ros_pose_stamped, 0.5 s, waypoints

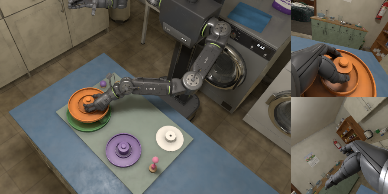R 579 -191 470, 92 40 0, 39 -90 21, 81, tips 13 -10 103, 18 89 104, 3 90 105, -11 90 102, -24 88 86. L 723 -35 112, 28 -75 -60, -94 -35 0, 43, tips 12 -9 104, 21 -64 105, 5 -66 105, -9 -35 47, -18 -35 43. Base. Camera 1065 539 1076, -47 -34 -81, -68 73 8
right_pose: {position: {x: 0.5792, y: -0.1906, z: 0.4699}, orientation: {x: -0.672, y: -0.215, z: -0.705, w: 0.071}}
right_gripper: {position: 0.0806}
right_thumb: {thumb_x: 0.0125, thumb_y: -0.0104, thumb_z: 0.1033}
right_index: {index_x: 0.0177, index_y: 0.0890, index_z: 0.1043}
right_middle: {middle_x: 0.0033, middle_y: 0.0896, middle_z: 0.1053}
right_ring: {ring_x: -0.0105, ring_y: 0.0899, ring_z: 0.1022}
right_little: {little_x: -0.0237, little_y: 0.0879, little_z: 0.0858}
left_pose: {position: {x: 0.7229, y: -0.0349, z: 0.1125}, orientation: {x: 0.735, y: -0.508, z: 0.368, w: 0.257}}
left_gripper: {position: 0.0435}
left_thumb: {thumb_x: 0.0122, thumb_y: -0.0089, thumb_z: 0.1045}
left_index: {index_x: 0.0205, index_y: -0.0645, index_z: 0.1051}
left_middle: {middle_x: 0.0054, middle_y: -0.0655, middle_z: 0.1052}
left_ring: {ring_x: -0.0086, ring_y: -0.0352, ring_z: 0.0472}
left_little: {little_x: -0.0182, little_y: -0.0345, little_z: 0.0430}
base: {forward: 0.0000, left: 0.0000, turn_left: 0.000}

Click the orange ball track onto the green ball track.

right_pose: {position: {x: 0.5788, y: -0.1901, z: 0.4701}, orientation: {x: -0.671, y: -0.216, z: -0.705, w: 0.071}}
left_pose: {position: {x: 0.7278, y: -0.0396, z: 0.1078}, orientation: {x: 0.736, y: -0.506, z: 0.370, w: 0.254}}
left_gripper: {position: 0.0285}
left_thumb: {thumb_x: 0.0146, thumb_y: -0.0330, thumb_z: 0.1002}
left_index: {index_x: 0.0191, index_y: -0.0514, index_z: 0.1023}
left_middle: {middle_x: 0.0050, middle_y: -0.0533, middle_z: 0.1022}
left_ring: {ring_x: -0.0087, ring_y: -0.0354, ring_z: 0.0470}
left_little: {little_x: -0.0177, little_y: -0.0337, little_z: 0.0437}
base: {forward: -0.0001, left: 0.0001, turn_left: 0.000}
